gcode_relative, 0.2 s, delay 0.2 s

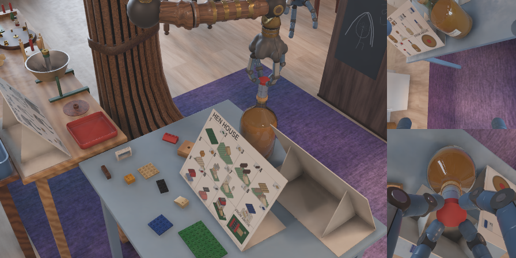R 733 -150 362, 0 0 -100, 86 -51 0, 36, tips 0 -27 178, 27 0 178, 0 28 178, -28 1 178. L 625 255 382, 27 -74 -61, -96 -26 -11, 195, tips 0 110 179, 110 0 179, 0 -110 179, -110 0 179. Base. Camera 1307 -1379 1257, -45 61 -65, 81 59 0

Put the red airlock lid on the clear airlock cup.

T1 G91 G1 X-0.1 Y0.2 Z-3.1 A0.0 B0.0 C0.0 S20.9
